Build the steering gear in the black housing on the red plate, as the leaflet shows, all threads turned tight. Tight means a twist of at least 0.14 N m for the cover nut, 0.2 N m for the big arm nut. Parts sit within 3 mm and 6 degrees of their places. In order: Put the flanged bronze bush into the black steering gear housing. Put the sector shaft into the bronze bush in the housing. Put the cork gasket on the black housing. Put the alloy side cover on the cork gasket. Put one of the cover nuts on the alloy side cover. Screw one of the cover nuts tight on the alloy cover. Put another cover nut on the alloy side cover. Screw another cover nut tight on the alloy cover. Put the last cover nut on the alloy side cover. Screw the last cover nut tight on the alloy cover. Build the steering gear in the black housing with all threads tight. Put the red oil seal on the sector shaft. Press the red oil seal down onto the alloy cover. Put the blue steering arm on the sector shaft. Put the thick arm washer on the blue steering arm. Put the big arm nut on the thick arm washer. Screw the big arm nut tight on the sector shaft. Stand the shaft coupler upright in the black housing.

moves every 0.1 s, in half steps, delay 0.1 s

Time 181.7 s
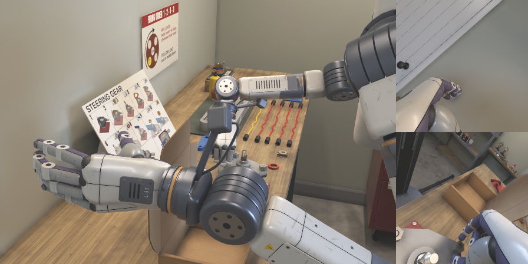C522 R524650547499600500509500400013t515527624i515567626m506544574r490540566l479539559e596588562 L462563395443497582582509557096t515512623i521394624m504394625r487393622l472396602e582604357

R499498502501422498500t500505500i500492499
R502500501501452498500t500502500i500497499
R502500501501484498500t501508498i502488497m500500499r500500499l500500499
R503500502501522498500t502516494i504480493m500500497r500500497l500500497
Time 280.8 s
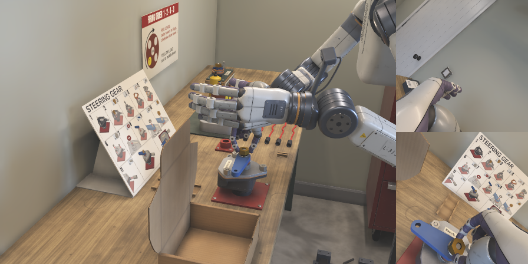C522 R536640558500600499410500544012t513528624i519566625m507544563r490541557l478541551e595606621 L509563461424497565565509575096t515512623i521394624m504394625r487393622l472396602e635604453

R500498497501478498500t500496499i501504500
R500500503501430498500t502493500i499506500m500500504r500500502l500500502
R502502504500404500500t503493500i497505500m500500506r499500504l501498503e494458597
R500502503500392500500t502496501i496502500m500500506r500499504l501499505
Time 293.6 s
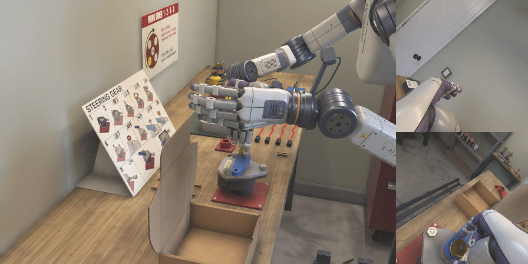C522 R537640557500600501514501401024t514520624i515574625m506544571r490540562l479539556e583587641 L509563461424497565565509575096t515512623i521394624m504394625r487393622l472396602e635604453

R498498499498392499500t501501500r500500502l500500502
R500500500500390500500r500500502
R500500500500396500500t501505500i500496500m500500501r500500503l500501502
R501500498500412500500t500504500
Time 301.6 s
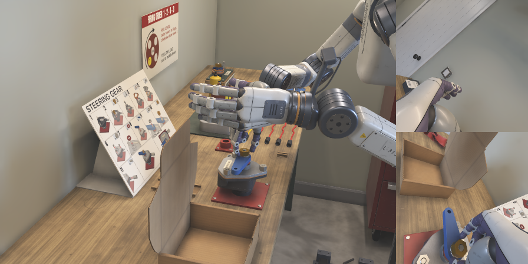C522 R537641557501600501425501434022t515521624i515572625m506543573r490541565l478539559e599600642 L509563461424497565565509575096t515512623i521394624m504394625r487393622l472396602e635604453

R497498500497398500500l500500501
R496500502498400499500
R497500500498406499500t500505500i500495500
R498498499498418499500
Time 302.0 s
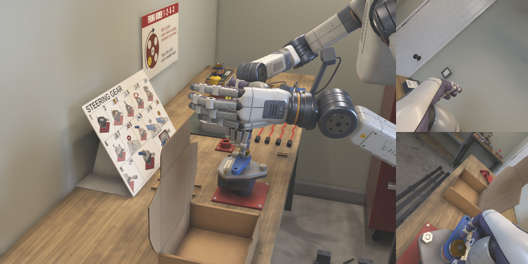C522 R536641557500600501485501401021t515522624i515572625m506543574r490541566l478539560e587587646 L509563461424497565565509575096t515512623i521394624m504394625r487393622l472396602e635604453

R498498499498440499500i500495500
R500498500498468499500t500504500i500495500
R500500500498502499500t500504500i500495500l501500500
R502500501501534498500t500499500i500494500
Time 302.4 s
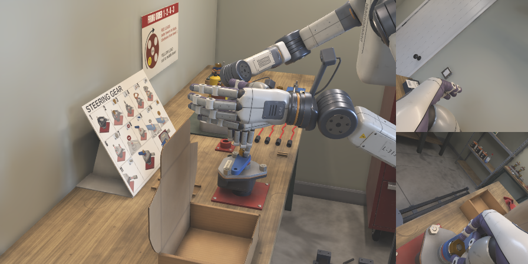C522 R536640557500600500510500400014t515526624i515566626m506543574r490541566l478539560e583585643 L509563460424497565565509575096t515512623i521394624m504394625r487393622l472396602e635604453

R502502501501562498500t500501500i500498500
R500502500502582501500t502512497i502489496m500501499r500500499l500500499e548528522
R500500500500594503500t503525493i504478492m500500497r500500497l500500497
R500500500499598502500t504532488i505470487l501500497
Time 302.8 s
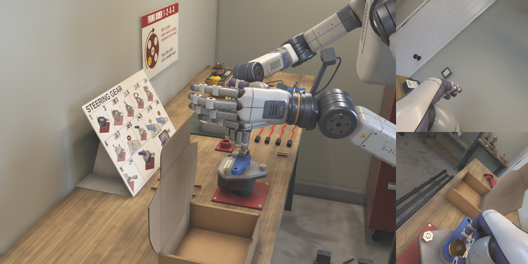C522 R536641557501600501459501409013t515526624i516564625m507544573r490541565l478539559e591590647 L509563460424497565565509575096t515512623i521394624m504394625r487393622l472396602e635604453

R500498500500600500500m500500497r500500497l501501497
R501498498500600500500i504470486m500500497r500500497l501501497
R500498497502594501500m500500497
R500498497502580501500t506530488m500500497r500500497l500500498
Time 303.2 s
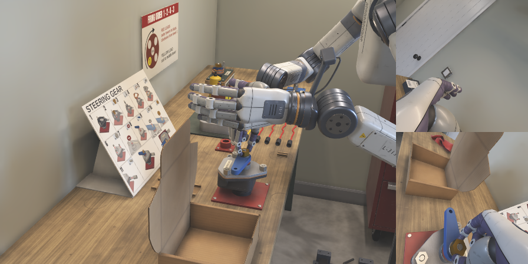C522 R536641557501600500410501456011t513528624i517564625m507543569r490540561l479540555e602603639 L509563461424497565565509575096t515512623i521394624m504394625r487393622l472396602e635604453

R501498498502558501500m500500497r500501497l500500498
R501498498500530500500
R501498498500510500500t507530488m500500497r500501497l500501498
hold
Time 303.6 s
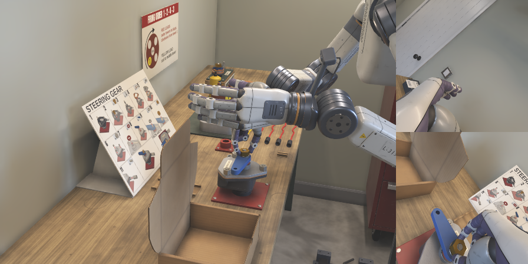C522 R536641557500600500402500481011t514528624i517564625m507543566r490541558l478540553e605607632 L509563461424497565565509575096t515512623i521394624m504394625r487393622l472396602e635604453

hold
R500498497500496500500t505524492i502475490m500501499r500501499l500501499
R500498497500494500500t502510498i500490497l501500500
R501498498500490500500t500499500i501501500m500500501r500500501l500500501
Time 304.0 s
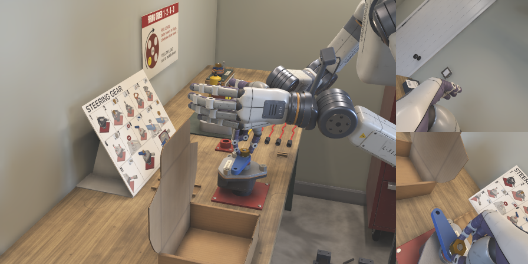C522 R536641557500600500402500479012t515527624i515564625m507544564r490542556l478541551e604607632 L509563461424497565565509575096t515512623i521394624m504394625r487393622l472396602e635604453

R501498498500486500500t499498499i502503500l500499501
R500500500500472500500t499496499i501505500
R500500500500452500500t500494500i500507500m500499504r500500502l500500502
R500500503501422498500i499505500m500500506r500500504l500500503
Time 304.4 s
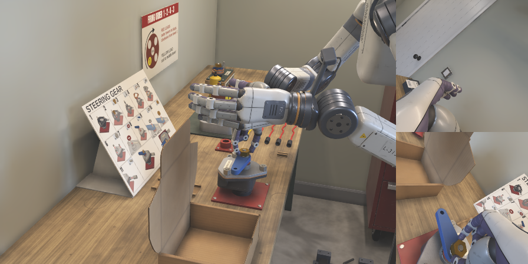C522 R536640557500600500409500460019t514523624i517570625m507543566r490542558l478540553e602604637 L509563460424497565565509575096t515512623i521394624m504394625r487393622l472396602e635604453

R500500503501398498500t501498501m500500506r500499503l501499503
R498500503498392499500i499500500m500500505r500500502l501498503
R497500500497394500500i499500500m500500504r500500502l501499503
R497498500497406500500r500500502l501499503
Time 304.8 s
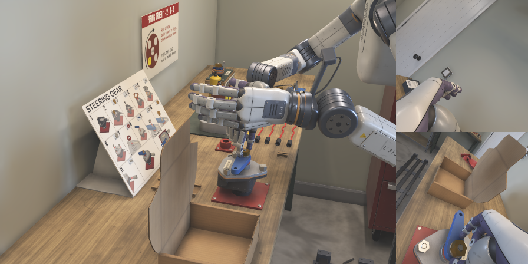C522 R536641557500600501458501409022t515521625i516572625m507543573r490541562l479539557e591590647 L509563461424497565565509575096t515512623i521394624m504394625r487393622l472396602e635604453

R498498499498416499500r500500502
R501498498498444499500r500500502l500500502
R501498498498474499500r500500502
hold
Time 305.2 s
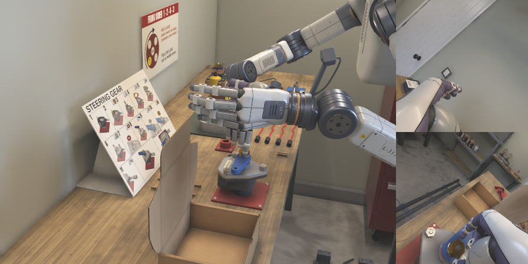C522 R536640557500600500498500400022t515521625i515572625m507543574r490541565l479539559e584584645 L509563460424497565565509575096t515512623i521394624m504394625r487393622l472396602e635604453

Rt500503500i500498500r500499502
Rt500506500i500495500r500499501
Ri500495500
Rt500505500i500495500
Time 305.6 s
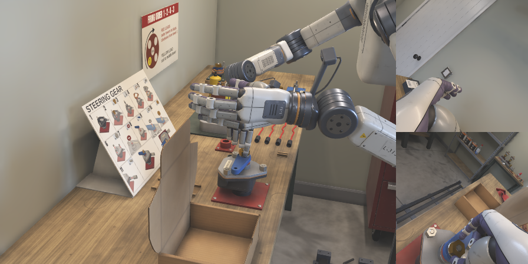C522 R536640557500600500498500400016t515525625i515569626m507543574r490540566l479539560e584584645 L509563461424497565565509575096t515512623i521394624m504394625r487393622l472396602e635604453

Rt500500499i500495500
Rt500499500i500495500
Ri500494500
Rt501511498i501492498r500500499
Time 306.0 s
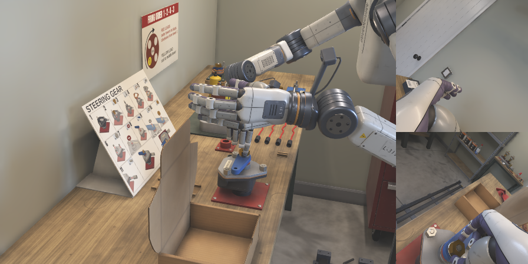C522 R536640557500600500498500400015t515524625i515564626m507543574r490540566l479539560e584584645 L509563461424497565565509575096t515512623i521394624m504394625r487393622l472396602e635604453

Rt502524493i503482493m500500497r500500497l501501498
Rt504534487i505473487
Ri505472487m500500497r500500497l501500497
R500500500500520500500t503532488i505471487m500500497r500500497l500500497
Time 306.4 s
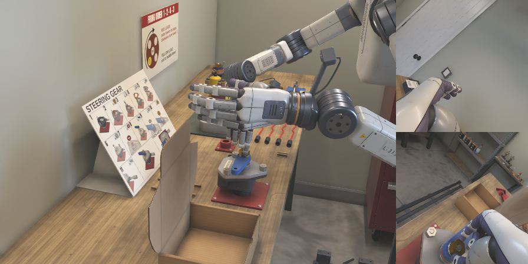C522 R536640557500600500498500400011t515528624i516563625m507543571r490540563l479539557e584584645 L509563461424497565565509575096t515512623i521394624m504394625r487393622l472396602e635604453

R500500500500548500500m500500497r500500497
R502500501500562500500m500500497r500500497l500500498
R502500501500558500500t506532488m500500497r500500497l501501498
R500500500500552500500
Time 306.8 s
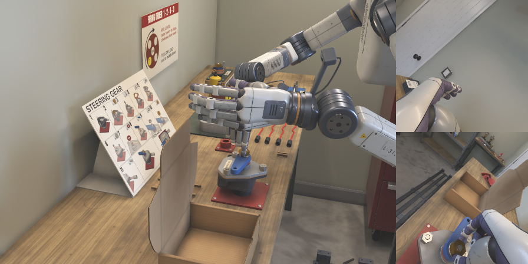C522 R536640557501600500463500407011t512528624i516563625m507544567r490540559l479540554e589587648 L509563461424497565565509575096t515512623i521394624m504394625r487393622l472396602e635604453

R498500499500544500500m500500497r500501498l500501498
R500500500502538501500
R500500500502532501500
R500500500500528500500t508532488m500501498r499501499l500501498
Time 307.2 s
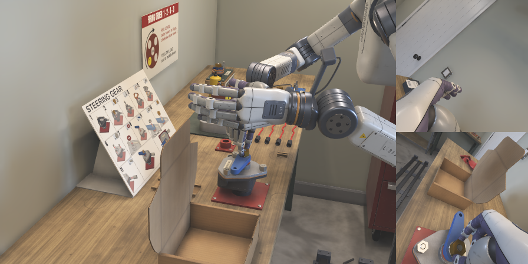C522 R536640557500600500439500421011t512528624i516563625m507544565r491541558l479541552e594592647 L509563461424497565565509575096t515512623i521394624m504394625r487393622l472396602e635604453

R500500500500526500500
R500500500500524500500
R501500498500522500500m500501499r500501499
R501500498500520500500
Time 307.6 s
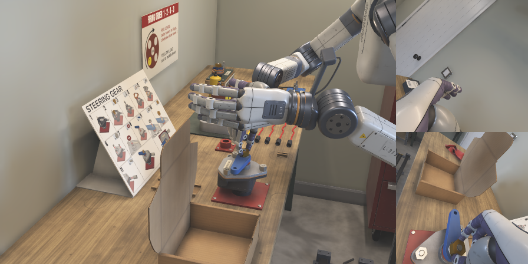C522 R536640557500600500426500433011t513528624i516563625m507545563r490542557l478542551e597596644 L509563461424497565565509575096t515512623i521394624m504394625r487393622l472396602e635604453

R501500498500518500500
R500500500500516500500
R500500500500516500500
R501500498500516500500
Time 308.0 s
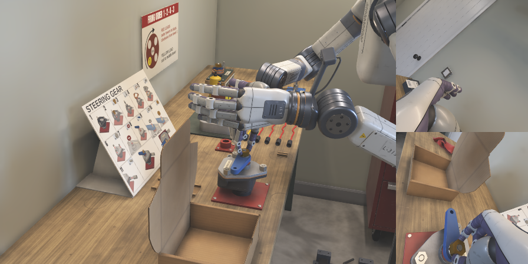C522 R536640557500600500418500442012t513528624i516563625m507545562r490542556l478542551e599599642 L509563461424497565565509575096t515512623i521394624m504394625r487393622l472396602e635604453

R501500498500514500500
R501500498500512500500t509532487i505472487r500501499
R501500498500510500500
R501500498503508500500
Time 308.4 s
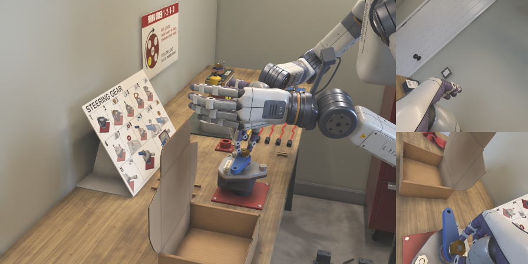C522 R536640557500600499414500450012t514528624i515563625m507545562r490543556l478542551e600601641 L509563461424497565565509575096t515512623i521394624m504394625r487393622l472396602e635604453

hold
R501500498500500500500
hold
hold
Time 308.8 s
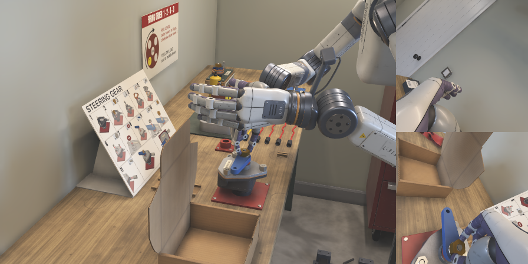C522 R536640557500600500413500451012t515528624i515563625m507545562r490543556l478542551e600601640 L509563461424497565565509575096t515512623i521394624m504394625r487393622l472396602e635604453

R501500498500524500500e503512485
R501500498500548500500
R502500497500560500500
R502500497500560500500
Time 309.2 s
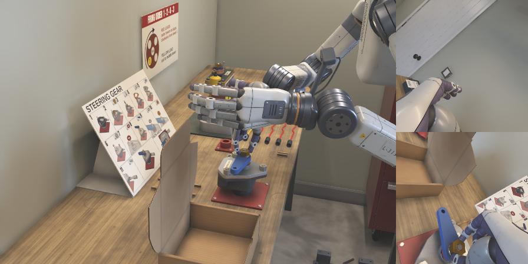C522 R536641557500600500403500475011t515528624i515563625m507545562r490543556l478542551e602605635 L509563461424497565565509575096t515512623i521394624m504394625r487393622l472396602e635604453

R501500498500556500500
R501500498502550501500
R501500498503542500500
R501500498501536498500e498510462
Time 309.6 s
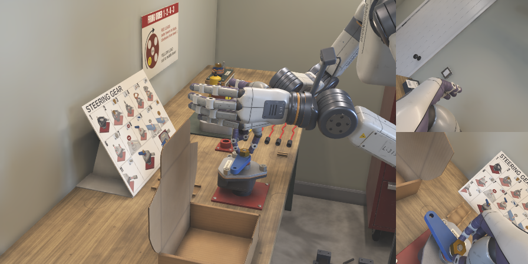C522 R536641557500600500400500510011t512529624i515564625m507545562r490543556l478542551e605610624 L509563461424497565565509575096t515512623i521394624m504394625r487393622l472396602e635604453

R500500500500532500500
R502500501500528500500
R502498501500524500500
R502500501501522498500t513531488i505472488
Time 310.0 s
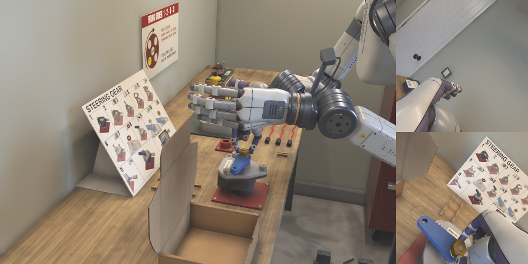C522 R536641557500600499404500528011t510529624i515563625m507545562r490543556l478542551e605612619 L509563460424497565565509575096t515512623i521394624m504394625r487393622l472396602e635604453

R502500501503520500500
R503498500502520501500t515531488
R501500498500518500500
R501500498500516500500t515531488i502471487
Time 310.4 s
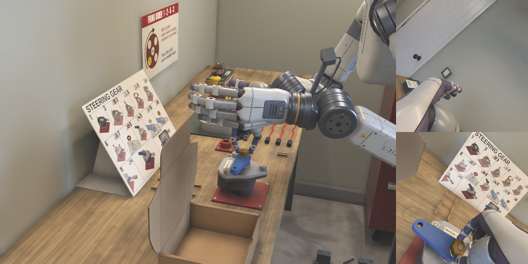C522 R536641557500600500409500541010t510529624i519563625m507545562r490543556l478542551e605613614 L509563461424497565565509575096t515512623i521394624m504394625r487393622l472396602e635604453

R501500498501516498500
R501500498501516498500t517531487i502471487
R501500498500514500500
R501500498500512500500
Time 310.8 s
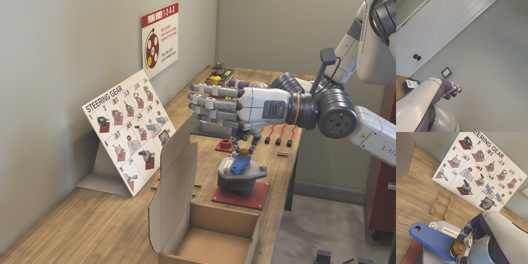C522 R536641557500600500413500549011t509529624i518564625m507545562r490543556l478542551e605613611 L509563461424497565565509575096t515512623i521394624m504394625r487393622l472396602e635604453

R502500501500512500500t519531487
R502500501500510500500
R502500501500508500500
hold
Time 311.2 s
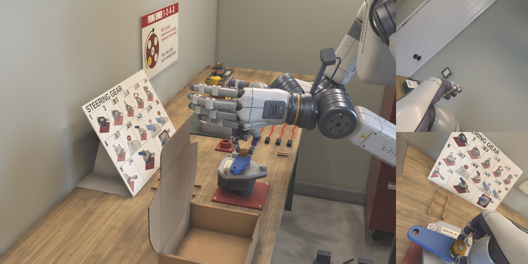C522 R536640557499600500416500553011t510529624i517564625m507545562r490543556l478542551e605614609 L509563460424497565565509575096t515512623i521394624m504394625r487393622l472396602e635604453

Rt520532486
hold
hold
R501500498501488498500e493496517
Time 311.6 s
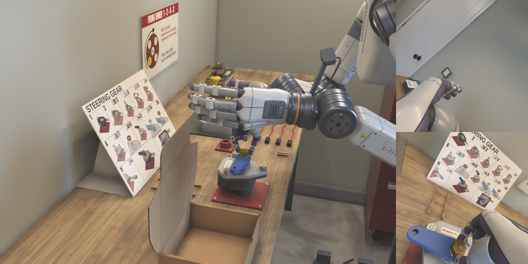C522 R536640557500600500416500554011t512528624i517564625m507545562r490543556l478542551e605614609 L509563461424497565565509575096t515512623i521394624m504394625r487393622l472396602e635604453

R501500498501472498500
R500500500498462499500
R501500498498456499500t516532486i504472488
R500500497500454500500
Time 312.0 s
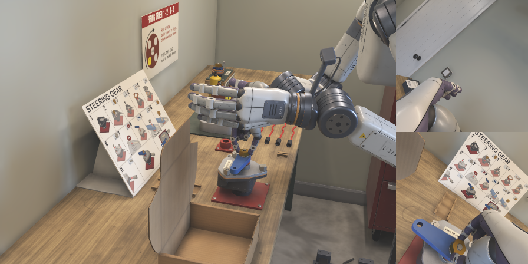C522 R536640558501600500405501531012t519528624i515564625m507545562r490543556l478542551e605612618 L509563461424497565565509575096t515512623i521394624m504394625r487393622l472396602e635604453

R500500497500454500500t511531487
R501500496497458500500
R501498496497464500500t505530488e495484541
R500498493500478500500
